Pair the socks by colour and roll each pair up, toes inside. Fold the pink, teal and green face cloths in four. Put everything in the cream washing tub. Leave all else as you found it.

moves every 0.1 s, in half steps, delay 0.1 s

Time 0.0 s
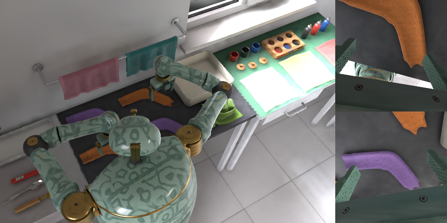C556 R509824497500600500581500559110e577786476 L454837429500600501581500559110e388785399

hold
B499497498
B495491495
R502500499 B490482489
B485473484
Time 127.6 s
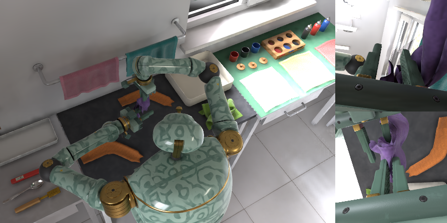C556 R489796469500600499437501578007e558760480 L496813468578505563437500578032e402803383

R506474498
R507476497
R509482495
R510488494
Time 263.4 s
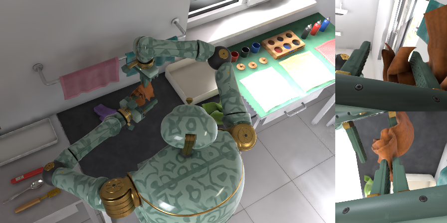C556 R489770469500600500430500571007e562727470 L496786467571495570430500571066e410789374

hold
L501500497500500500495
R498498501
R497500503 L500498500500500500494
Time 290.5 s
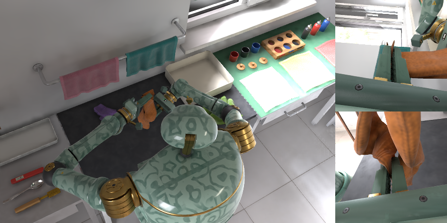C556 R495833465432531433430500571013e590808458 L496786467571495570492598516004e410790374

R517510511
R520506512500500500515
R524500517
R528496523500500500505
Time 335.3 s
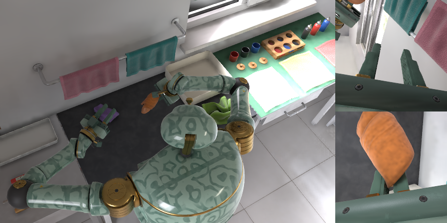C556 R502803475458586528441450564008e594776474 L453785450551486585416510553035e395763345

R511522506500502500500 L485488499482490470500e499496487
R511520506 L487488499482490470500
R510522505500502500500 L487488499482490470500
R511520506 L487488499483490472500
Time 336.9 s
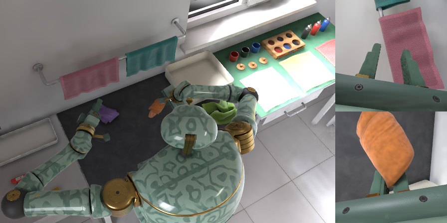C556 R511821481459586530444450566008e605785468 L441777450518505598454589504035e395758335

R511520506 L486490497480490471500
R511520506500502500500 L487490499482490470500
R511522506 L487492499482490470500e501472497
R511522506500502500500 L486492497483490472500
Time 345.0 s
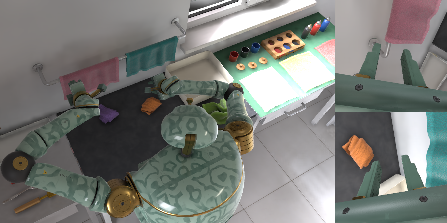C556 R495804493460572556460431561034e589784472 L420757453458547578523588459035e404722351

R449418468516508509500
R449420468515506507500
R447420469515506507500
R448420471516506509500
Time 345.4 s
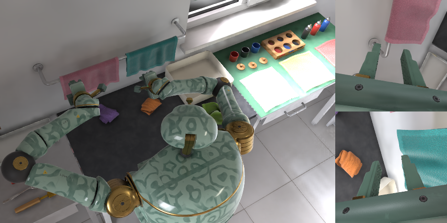C556 R485787486459563566468422554034e574778475 L420757453458547578523588459035e404722351

R445420474516506509500
R442424484514506508500
R439426491514504508500
R442436499511502506500
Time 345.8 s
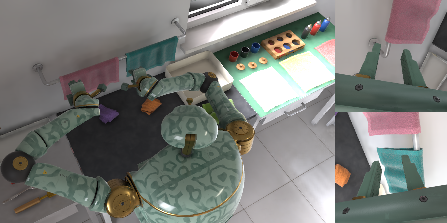C556 R473770482459553574474415547034e558769474 L420757453458547578523588459035e404722351

R450448504510500505500
R462462508506500504500
R474474506503500503500
R488486502
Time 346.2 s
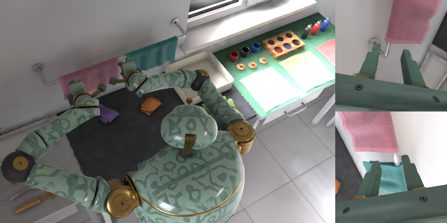C556 R463761483458548577477412542034e547763471 L420757453458547578523588459035e404722351

hold
hold
hold
hold
hold
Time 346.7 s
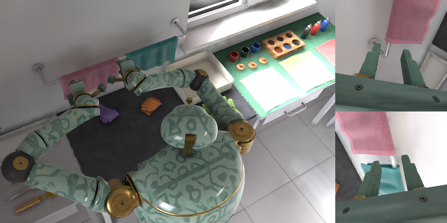C556 R462760483458547577478412541034e546762470 L420757453458547578523588459035e404722351

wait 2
R499502503 L498502505
R497506510 L494506511
R494512517 L486512520498500501500
R490514523500500500503 L482516526497500499503
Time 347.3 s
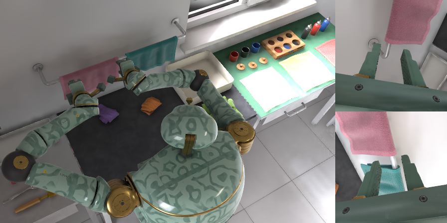C556 R462761484458547577478412541034e546762470 L419758455458547578523588459035e404723352

R487518528499500498500 L477520535
R487520533 L472522539
R488522535497500499500 L471524541498500501500
R488522535 L473522540497500499500
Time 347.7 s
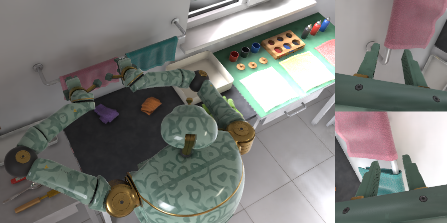C556 R459765491458548577477412542037e547763471 L413763462458548577523588458038e403725356

R489518532 L476520537
R490516525500498500503 L480516531500500500503
R492512518 L484512521498500501500
R496506512498500501500 L490506512
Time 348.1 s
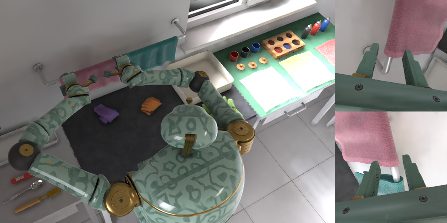C556 R457769497458549577476413543037e547765471 L408767470458549576524587457041e404728362

R500502504 L496504506
R500500500500500500500
hold
hold
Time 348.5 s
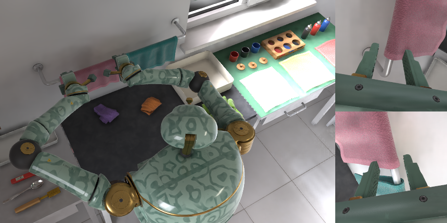C556 R456770498458549576476413543040e547765471 L407768471458550576523587456041e404729364

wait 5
R502496499
hold
hold
R499500498
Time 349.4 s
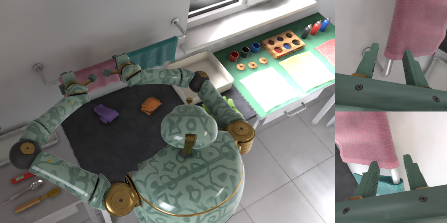C556 R456769499458549576476413543040e547765471 L407768471458550576523587456041e404728364

hold
R499502503 L499502503
R497504508 L494504507
R492510514 L490508512
R491512516499500498497 L487512518502502499497e502504510
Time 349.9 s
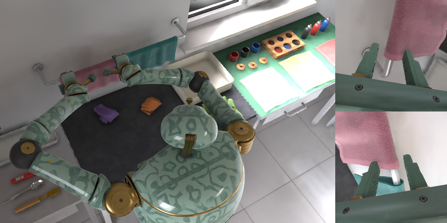C556 R456770499458549576476413543040e547765471 L406768472458550576524587456041e404729364

R490514519497500499497 L487516518
R490512519 L487514518
R492510514 L490510514
R495508510 L493506509
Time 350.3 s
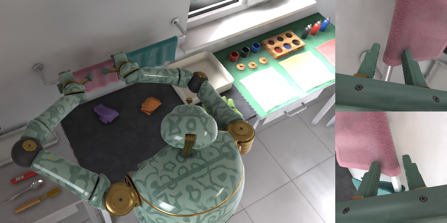C556 R453773503459550576476414544037e546765470 L404772476459550576523587456038e404730367

R497504503 L497502503499500498500
L498500501
hold
hold
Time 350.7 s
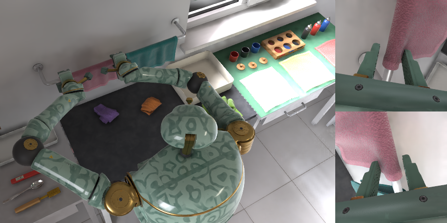C556 R453774505459550576476414544037e546765470 L402772477459550576524586456038e404731368

hold
hold
hold
hold
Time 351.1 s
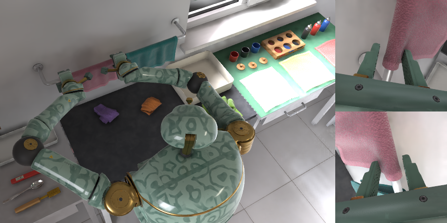C556 R453774505459550576476414544037e546765470 L403773477459550576524586456038e404731368

hold
hold
hold
hold
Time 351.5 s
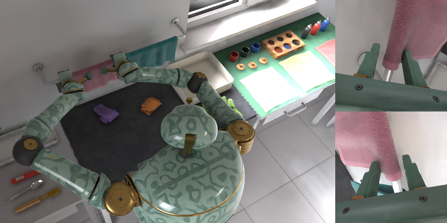C556 R453774505459550576476414544037e546765470 L403773477459550576524586456038e404731368

hold
hold
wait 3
R500498500500500500497 L502498499500500500497
hold
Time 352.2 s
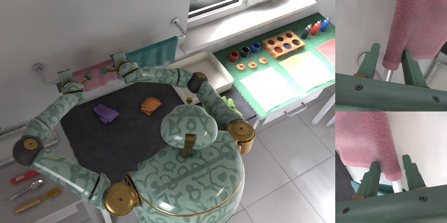C556 R453774505459550576476414544037e546765470 L403773477459550576524586456038e404731368

R502498499500500500497 L502498499501500502497
hold
R502500499500500500497 L499498498500500500497
hold
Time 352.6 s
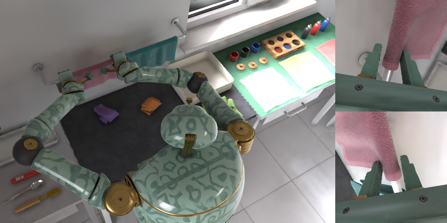C556 R453774505459550576476414544031e546765470 L403773477459550576524587456032e404731368

R499498498500500500497 L500498500500500500497
hold
R502498499500500500497 L500496500503500501497
hold
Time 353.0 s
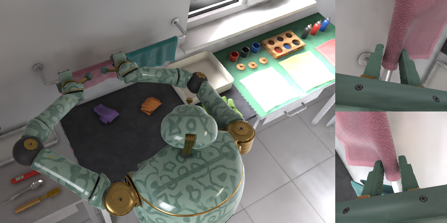C556 R453774505459551576476414544025e546765470 L403773477459550576524586456027e404731368

R502498499500500500497 L500494500500500500497
hold
R500498500501500502497 L501494502503500501497
hold
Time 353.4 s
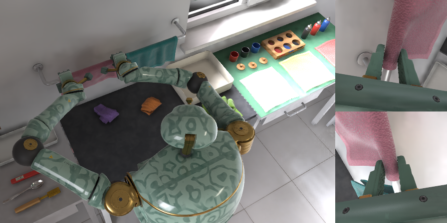C556 R453774505459551576475414545022e546765470 L403773477460551576524586455023e404731368

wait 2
R502498499 L500492500
hold
R503496497
L501490497
R503496497
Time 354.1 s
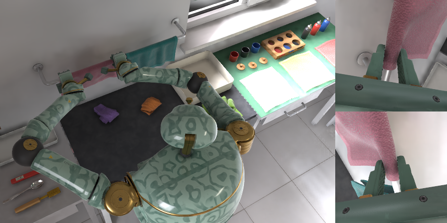C556 R453774505458550576476414544021e546766470 L403773477460551576524586456022e404731367

R504494494 L503490497
hold
R504494494 L503488497
R504494494 L502488495
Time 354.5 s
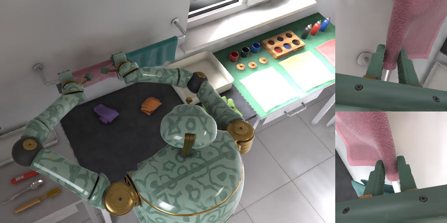C556 R453774504458551576476414544021e546766470 L403773477459550576524586456022e404731367

R504494494 L504488494
R504494494
R504494494
R504494494 L503490497
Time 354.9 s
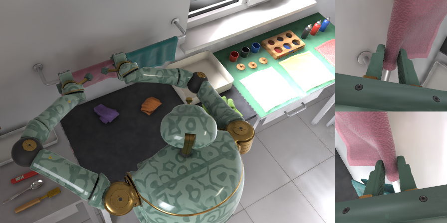C556 R453773504458551576476414544021e546766470 L403773476460551576524586456022e404731367

R504494494 L503490497
R504494494 L503490497
R502494495 L503490497
R503496497
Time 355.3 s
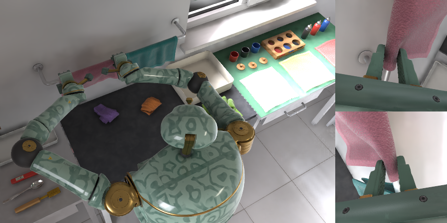C556 R454773503458550576476414544020e546765470 L404772475459550576524586456022e404731366

R502498499502500499497 L500496500501500502497
R501500502
R500500500500500500497 L499502503500500500497
hold
